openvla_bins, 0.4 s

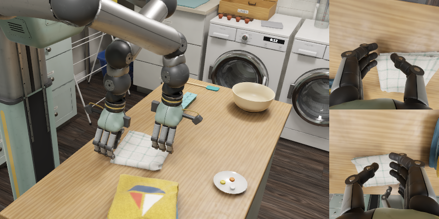R 5 102 1083, -10 85 52, -35 46 -82, 24, tips 0 -21 145, 23 19 146, 0 20 147, -23 19 147. L -169 121 1120, -15 86 49, 40 -40 83, 29, tips 0 24 145, 23 -23 146, 0 -23 146, -23 -23 146. Base. Camera 708, 6 -86 -50

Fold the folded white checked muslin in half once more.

128 128 128 128 128 128 48 128 128 128 128 128 128 128 128 128 128 128 128 130 132 123 128 98 112 48 128 128 129 128 129 128 128 131 128 128 130 128 128 128 128
